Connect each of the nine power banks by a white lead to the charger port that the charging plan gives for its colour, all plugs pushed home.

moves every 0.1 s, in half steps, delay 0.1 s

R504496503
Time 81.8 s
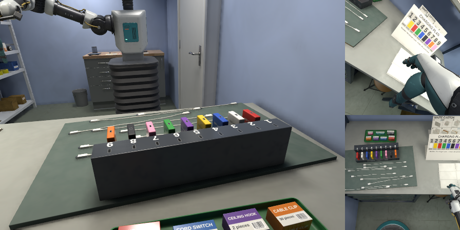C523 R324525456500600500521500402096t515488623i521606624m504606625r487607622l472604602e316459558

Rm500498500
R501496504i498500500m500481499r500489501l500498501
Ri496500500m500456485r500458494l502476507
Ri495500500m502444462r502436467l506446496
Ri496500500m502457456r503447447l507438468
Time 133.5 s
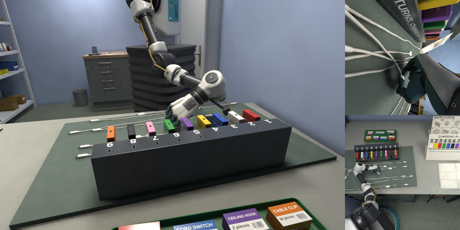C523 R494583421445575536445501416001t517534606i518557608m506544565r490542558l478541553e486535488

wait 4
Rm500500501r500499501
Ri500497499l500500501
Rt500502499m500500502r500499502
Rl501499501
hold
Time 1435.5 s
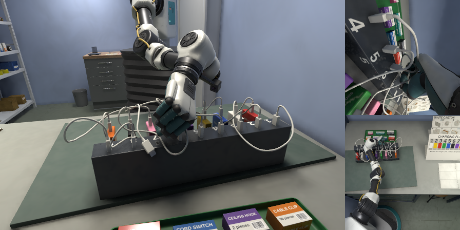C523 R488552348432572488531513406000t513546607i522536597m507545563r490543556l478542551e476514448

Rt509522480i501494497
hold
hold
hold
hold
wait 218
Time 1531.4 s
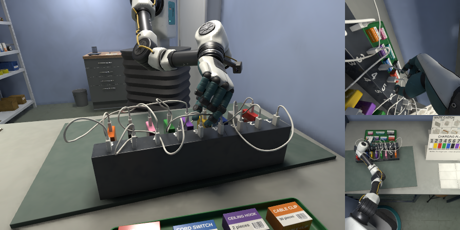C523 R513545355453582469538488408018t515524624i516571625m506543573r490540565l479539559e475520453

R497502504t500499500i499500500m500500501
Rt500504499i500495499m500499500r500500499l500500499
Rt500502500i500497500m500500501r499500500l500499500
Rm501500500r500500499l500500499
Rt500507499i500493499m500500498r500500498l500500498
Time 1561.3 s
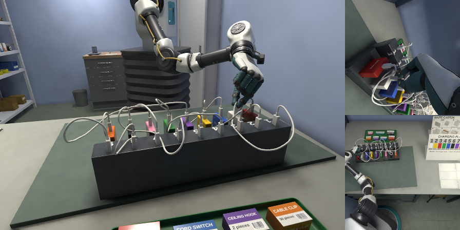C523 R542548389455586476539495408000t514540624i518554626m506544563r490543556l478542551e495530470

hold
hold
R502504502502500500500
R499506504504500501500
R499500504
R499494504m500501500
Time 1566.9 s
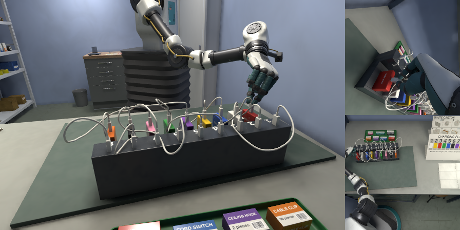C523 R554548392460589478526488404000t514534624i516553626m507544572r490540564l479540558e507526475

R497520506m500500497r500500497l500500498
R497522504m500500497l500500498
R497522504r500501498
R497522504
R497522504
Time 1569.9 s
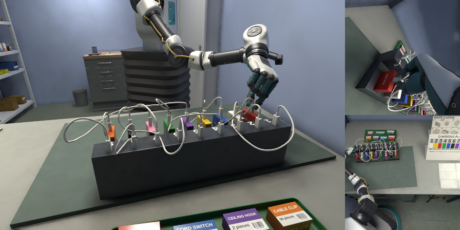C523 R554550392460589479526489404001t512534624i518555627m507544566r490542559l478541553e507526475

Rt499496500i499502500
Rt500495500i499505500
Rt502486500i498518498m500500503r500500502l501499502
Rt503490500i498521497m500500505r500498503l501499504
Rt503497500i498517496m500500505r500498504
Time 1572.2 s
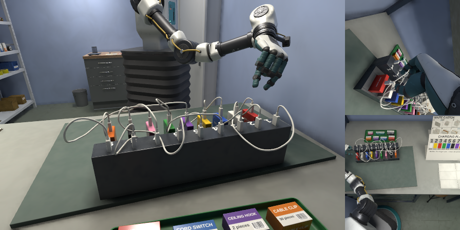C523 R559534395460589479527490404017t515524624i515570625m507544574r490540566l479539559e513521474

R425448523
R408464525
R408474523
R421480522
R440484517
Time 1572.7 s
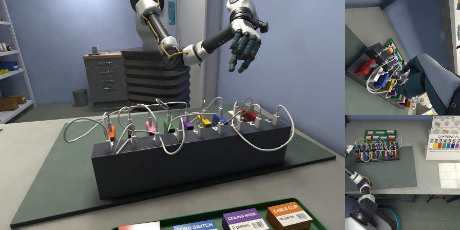C523 R539525400461589479527489404017t515524624i515570625m507544574r490540566l479539559e497529470

R457488514
R478492508
R491494504
hold
hold
hold
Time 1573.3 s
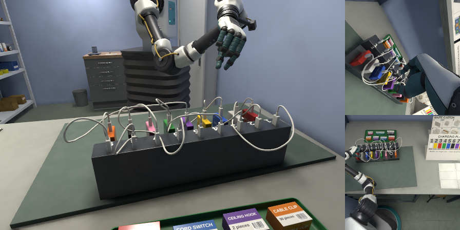C523 R533524402460589479527490404017t515524624i515570625m507544574r490540566l479539559e492530468

B497497500
B491493500
B485488500
B480484500
B475480500
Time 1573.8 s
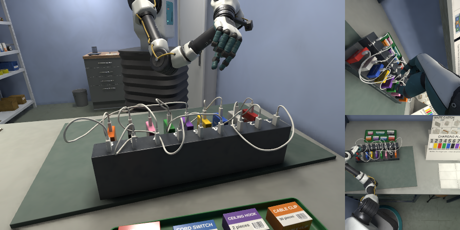C523 R526524400460589479527490404017t515524624i515570625m507544574r490540566l479539559e484530466

B470476500
B467474500
B466472500
B465471500
B465472500
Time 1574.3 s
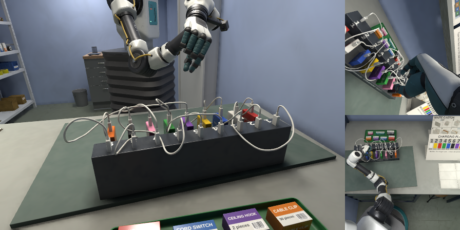C523 R503524393460589479526490404017t515524624i515570625m507544574r490540566l479539559e463530460

B466473500
B468474499
B472477499
B476481500
B481485500
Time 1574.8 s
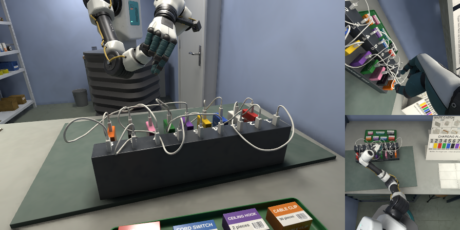C523 R482524388460589479526490404017t515524624i515570625m507544574r490540566l479539559e442530455

B487489500
B493494500
R508498501500500500500
hold
R504498503
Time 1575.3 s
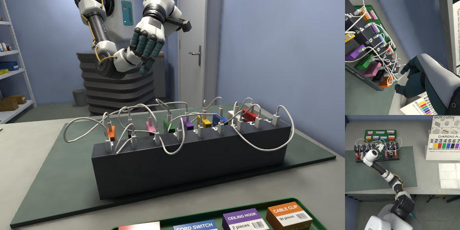C523 R478524387460589479526490404017t515524624i515570625m507544574r490540566l479539559e438530454

hold
hold
hold
hold
hold
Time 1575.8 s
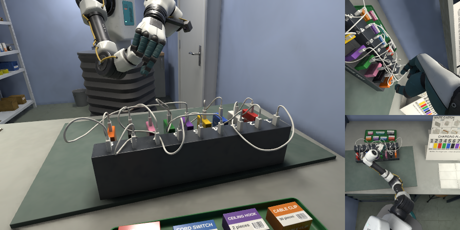C523 R478524386460589479526490404017t515524624i515570625m507544574r490540566l479539559e438530453

hold
R485500491502500498500t500502500i500498500
R470506476505500497500t500508498i501492498m500500498r500501499l500500499
R454510461507500495500t500504499i500497499m499500500r500501500l500499500
R444514451509500496500t500510498i501491498m500500498r500501498l500500499
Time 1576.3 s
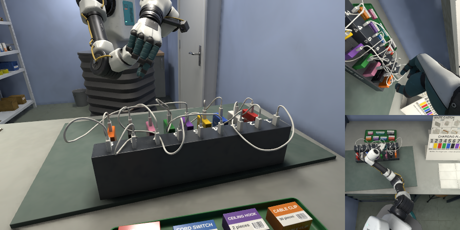C523 R474526382462591482526492404009t515529623i516564624m507544573r490540565l479539559e430529448

R437518445511500494500t500500501i500500501m500500501r500500501l500500501
R435520443513500494500t501507499i501493499m500500498r500500498l500500498
R448522452509500494500t500494501i499506501m500500502r500499501l500500501
R463526460507500495500i499505501
R480528474
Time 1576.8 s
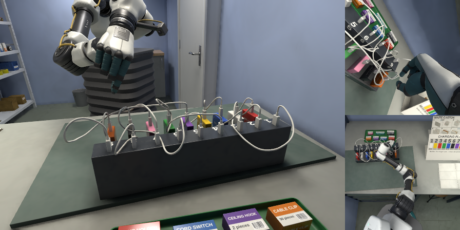C523 R460532369466593490526500403009t515530624i516565625m507544574r490540565l478539559e407518435

R491524482500500498500r500500501
R496520489
R498512491500500498500
R498506498
hold
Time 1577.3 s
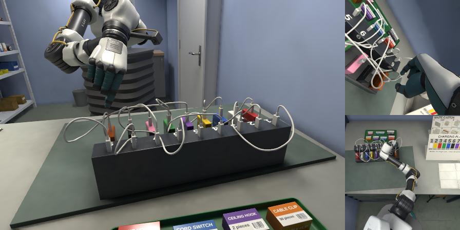C523 R459537366467594491526500403013t515527624i515567625m507544575r490540566l478539560e404517435

hold
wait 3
R502496502
hold
hold
hold
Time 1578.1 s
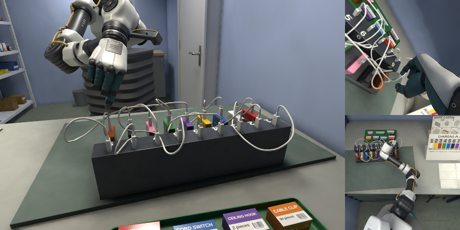C523 R459537366467594491526500403013t515527624i515567625m507544575r490540566l478539560e404518435

R500510502
R500524502
R500532502
R498532502
R498530502
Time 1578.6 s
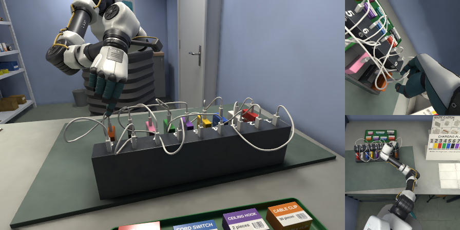C523 R458543365467594491526500403013t515527624i515567625m507544575r490540566l478539560e404520437

R498528502
R498524502
R498520502
R496516501
R496512501
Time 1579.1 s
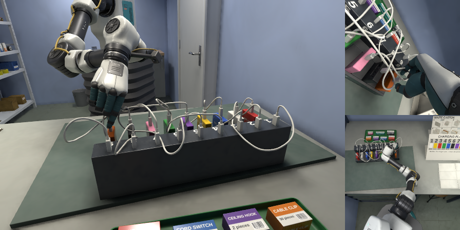C523 R458550365467594491526500403013t515527624i515567625m507544575r490540566l478539560e403522439

R498506502
R500502502
Rm499500500
hold
hold
Rt500504500i500495500
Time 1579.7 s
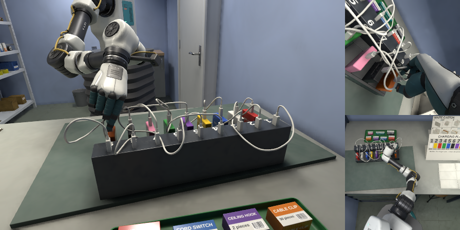C523 R457551365467594491526500403014t515527624i515567625m506544574r490540566l478539560e402522439

R501498504
Ri500495500
Rt500503501i501495500
R502498502t500503500i501495500
Rt500504500i501495500
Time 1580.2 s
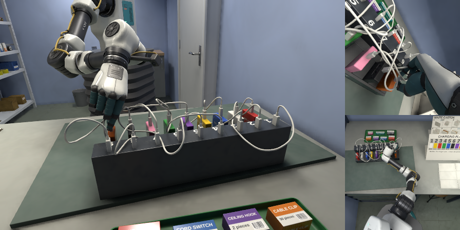C523 R458551365467594491526500403006t515531625i516560626m506544574r490540566l478539560e403522439

Rt500500499i500495500
Rt500499500i500495500
Ri500494500
Rt501506499i501495498
Rt501516496i502486494m501500498r500500498l501500498
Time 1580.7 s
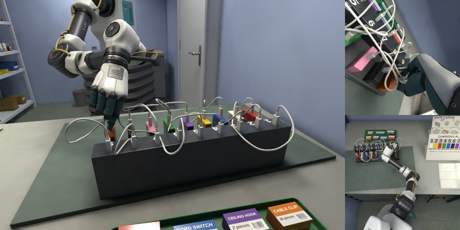C523 R458551365467594491526500403004t515530624i516555626m506544574r490540566l478539560e403523439

Rt502525492i504478490m501500497r500500497
Rt502525491i504477489l501500497
Rm500500497r500500497
Ri504477489m500500497r500500497l501500497
R499500504t503528489i504473487m500500497
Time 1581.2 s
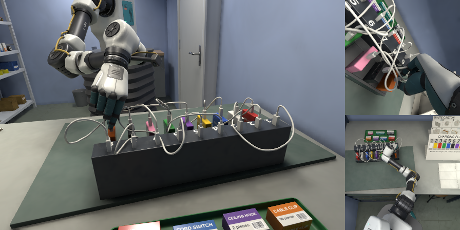C523 R458551365467594491526500403001t515533624i517554626m506544570r490540562l479539556e403523439

R499506504t503529488i504472486m500500497r500500497l500500498
R499510506m500500497r500500497l500500498
R499512506t504529488m500500497l500500498
R499514506i506471485m500500497r500501498l500501498
R499516504m500500497r500501498l500501498
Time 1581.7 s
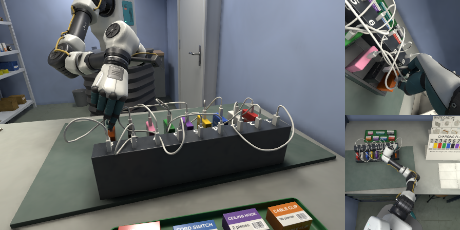C523 R458552365467594490526499403000t513534624i516555626m507544565r490540558l479540553e403523440

R499518504
hold
R499518504m500501499r499501499l500501499
hold
R499518504
Rt506529488r500502499
R499520504
hold
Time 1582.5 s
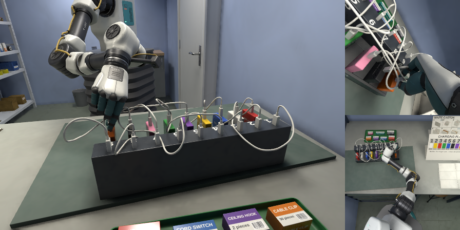C523 R458552365467594490526499403000t512534624i516554626m507545563r490543556l478541551e403523440

hold
R499518504
hold
R502500500500500500500
R502504502
R499510504502500500500
R499506504
R499502504t506528488i506471485
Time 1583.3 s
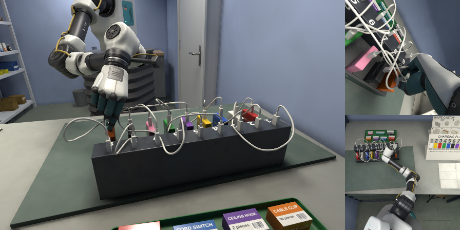C523 R457552365467594490526499403001t512534624i516554626m507545563r490543556l478541551e403523440

Rt505520493i504480491m500500502r500499502l500499501
Rt504504498i501499497m500499506r500498506l501498506
Rt503493500i499512499m500497508r500497507l501498505
Rt503491500i499514499m500499508r500499507
Rt502490501i498514500m500500506l500500502
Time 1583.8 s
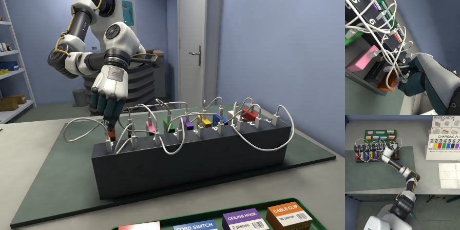C523 R457553366467594491526500403008t515530624i516563625m507543570r490540563l479539556e402523440

Rt500495501i499507501m499501506r500501503l500500502
Ri500501501r500500502
Rm499500504l500500502
Rt500501500m500501503
hold
Rl501500501
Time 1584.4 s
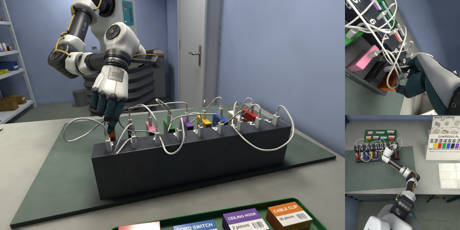C523 R457553366467594491526500403016t515525625i515569626m506543575r490540566l478539559e402523440

hold
hold
R502486500502498500500
R502474500m500500501
R504464501
R506460501m500500499
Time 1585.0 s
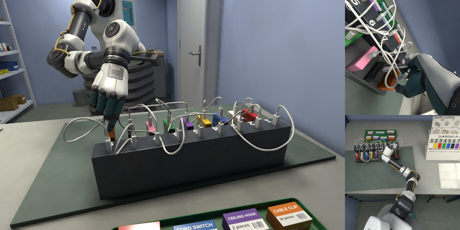C523 R458550366467594491527500404016t515525625i515569626m506544576r490540566l479539559e402522438

R506456503m500500498
R504452503
R502450502
R501450504
R500454508
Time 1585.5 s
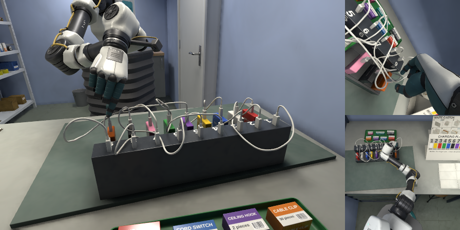C523 R459539366467594491527500404016t515525625i515569626m506544575r490540566l479539559e403518435

R502460511
R502474511
hold
hold
hold
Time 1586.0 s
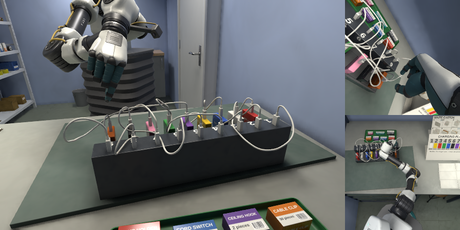C523 R459533367467594491527500404016t515525625i515569626m506544575r490540566l479539559e404516434

R507490520494500499500t500496500i500504500
R517482542489500496500
R526480566485500493500
R534484582486498489500
R540490593486498487500
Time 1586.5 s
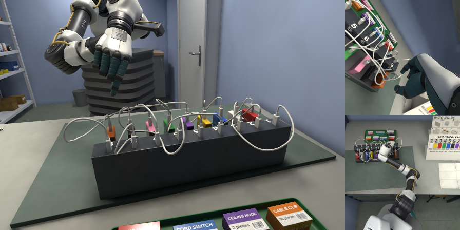C523 R463530375470594484527492404021t515522625i515572626m506544575r490540566l479539559e405522438

R545496598488498486500
R549500597490498486500
R551500595492498486500
R556502594495498485500
R560504591497498485500
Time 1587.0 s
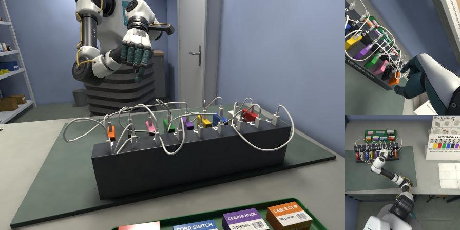C523 R475530399483595474527480406022t515521625i515573626m506544575r490540566l479539559e422540461

R557506576499498486500
R552506561500498488500
R539504544501498492500
R529504532501498494500
R515500519
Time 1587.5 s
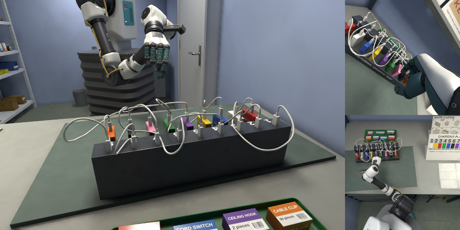C523 R488532414493596474526476406022t515521625i515573626m506544575r490540566l479539559e435545481

hold
hold
R500498502
hold
hold
